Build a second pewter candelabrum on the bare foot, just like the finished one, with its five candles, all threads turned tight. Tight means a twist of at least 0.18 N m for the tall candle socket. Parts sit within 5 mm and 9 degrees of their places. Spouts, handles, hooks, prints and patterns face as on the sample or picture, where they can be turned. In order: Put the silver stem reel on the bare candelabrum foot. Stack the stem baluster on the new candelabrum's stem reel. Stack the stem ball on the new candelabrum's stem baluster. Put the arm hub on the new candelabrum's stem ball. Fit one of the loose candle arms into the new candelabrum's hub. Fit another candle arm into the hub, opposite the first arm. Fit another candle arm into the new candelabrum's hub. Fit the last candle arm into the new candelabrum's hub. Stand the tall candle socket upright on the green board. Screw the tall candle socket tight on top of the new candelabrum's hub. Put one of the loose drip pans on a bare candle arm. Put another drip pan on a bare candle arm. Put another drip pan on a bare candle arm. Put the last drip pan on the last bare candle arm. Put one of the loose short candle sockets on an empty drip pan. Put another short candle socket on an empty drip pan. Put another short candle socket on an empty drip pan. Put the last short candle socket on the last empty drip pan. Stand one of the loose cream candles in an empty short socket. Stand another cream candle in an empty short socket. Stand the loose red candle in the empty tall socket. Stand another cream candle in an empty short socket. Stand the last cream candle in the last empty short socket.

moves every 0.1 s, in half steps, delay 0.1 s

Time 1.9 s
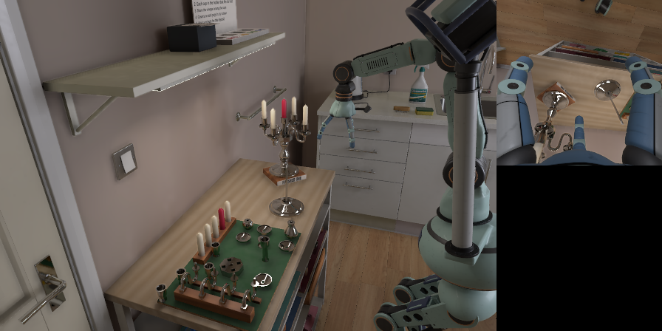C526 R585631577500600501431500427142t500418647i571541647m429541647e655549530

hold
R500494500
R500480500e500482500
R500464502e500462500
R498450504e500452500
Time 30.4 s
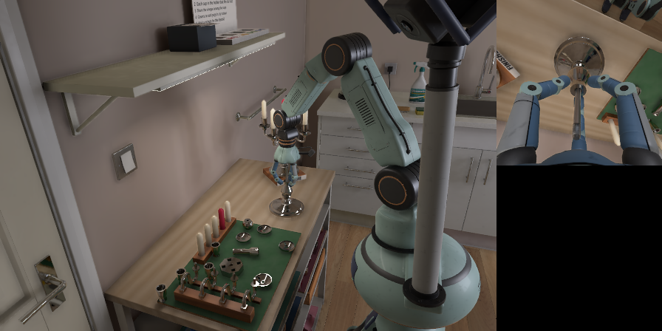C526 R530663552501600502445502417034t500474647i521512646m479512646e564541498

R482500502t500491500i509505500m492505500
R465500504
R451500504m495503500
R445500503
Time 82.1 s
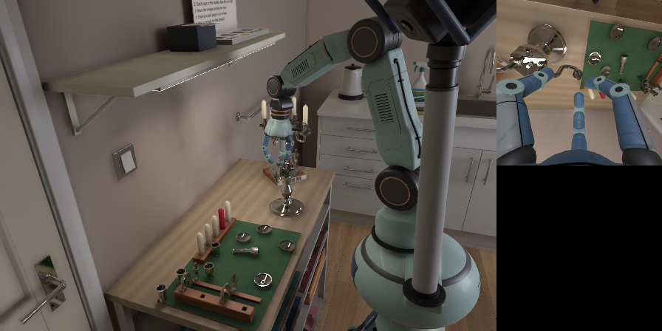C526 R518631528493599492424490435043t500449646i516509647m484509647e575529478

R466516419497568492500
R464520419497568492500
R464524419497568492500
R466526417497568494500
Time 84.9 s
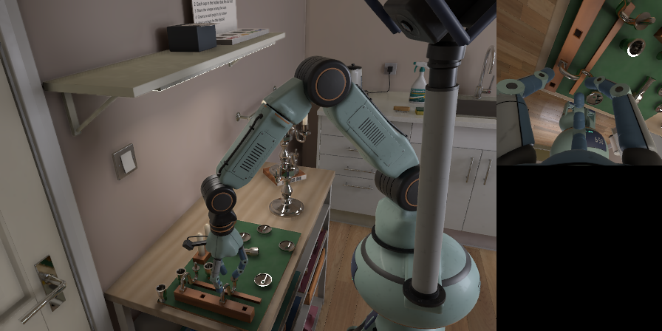C526 R478669433501600503538497592043t500450646i516509647m484509647e538546448

R496532501
R500536502498498502500
R500534500
R500524500
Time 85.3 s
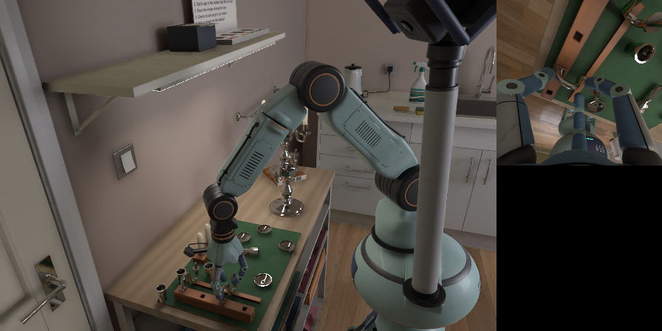C526 R477676434500600501538499593043t500450646i516509647m484509647e535549448

R500512500
hold
hold
Rt500507500i495497500m505497500
hold
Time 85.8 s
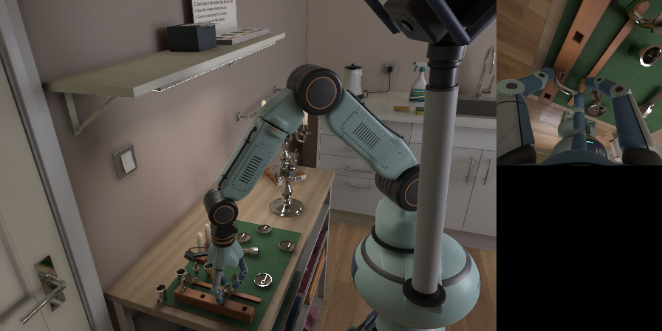C526 R477678433499600501538499593043t500450646i516509647m484509647e534551447

Rm505497500
Rt500507501i494497500m506497500
Rt500509500i495497499m505497499
Rt500511500m506497499
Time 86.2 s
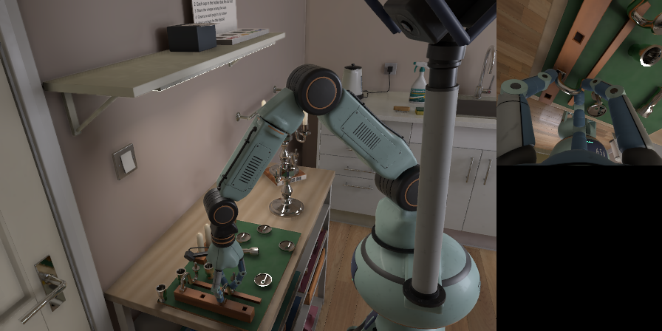C526 R477678433499600501538499593031t500455647i510506647m489506648e534551447

R502502502t500513498i497498499m507496498
Rt500514497i495496498m507495498
Rt500514496i493495497m508494496
Rt500513496i492494496m510492494
Ri491494495
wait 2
R500494502
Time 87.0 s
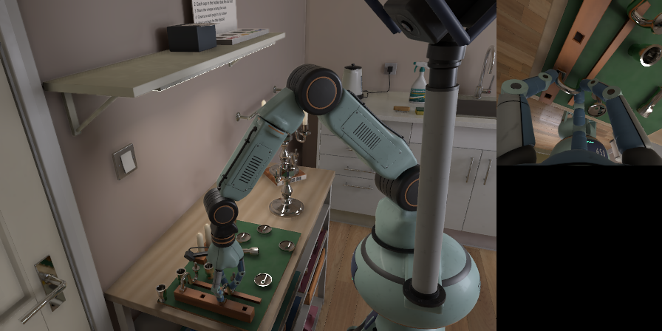C526 R477678433499600501538499593028t500455646i509505648m490505648e534551447

R500486502
R500476502
R502466500
R502458500
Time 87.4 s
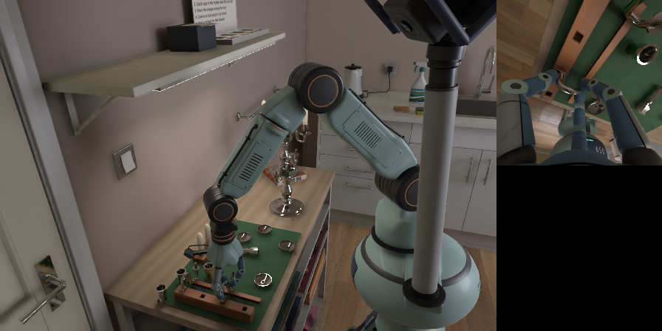C526 R477675434500600501538499593028t500456646i509505648m491506649e535549448

R500452502
R502460514500494500500
R506470531498488500500
R512474552496482500500
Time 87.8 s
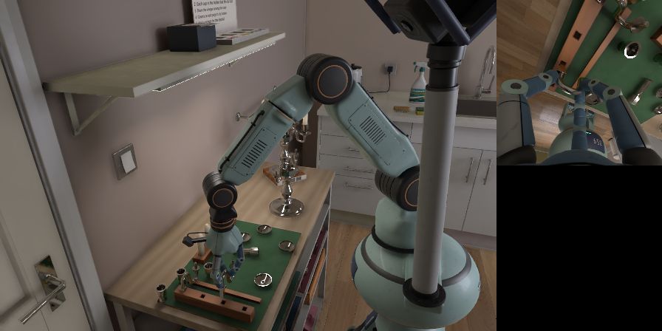C526 R478666435499600501536499593028t500456646i509505648m491506649e540545449

R516472570496476500500
R520468587496472500500
R521468595498468498500
R520468597498468500500
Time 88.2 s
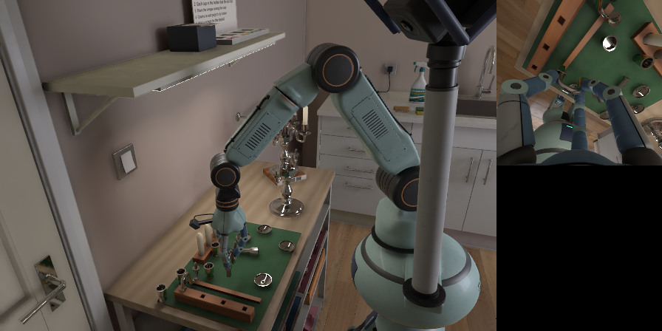C526 R481660449499600498520502598028t500456646i509505648m491506649e546540457

R520468599498466500500
R520468599498466500500
R522470599498468500500
R522468597500468500500
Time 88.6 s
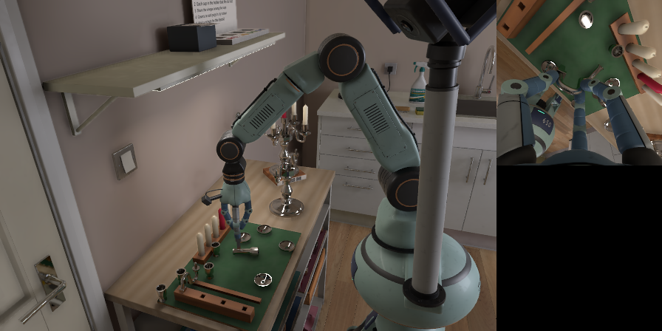C526 R485653471500600496495504600028t500456646i509506648m491506649e552537465

R520468597500466502500
R520468597500466502500
R522470597500468500500
R522468597502468502500
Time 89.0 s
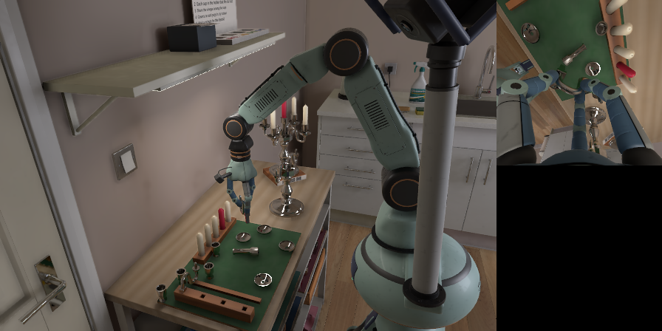C526 R490647492500600495471505595028t500457646i509506648m491507649e558535472

R523470595502468502500
R524470598502468502500
R526470598502468502500
R528472598504468502500
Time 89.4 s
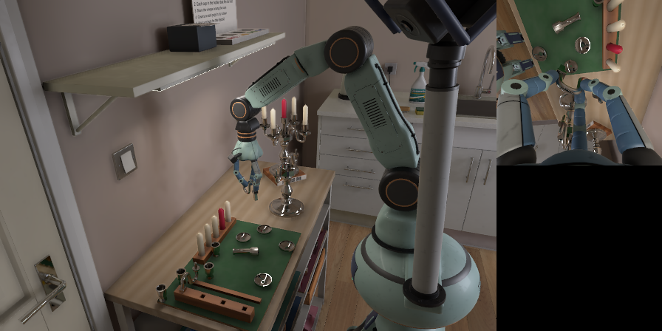C526 R495640513499600495449504586028t500457646i509506648m491507649e560535478

R530474596504468500500
R535476595504468500500
R537480595506468503500
R541486592506468503500
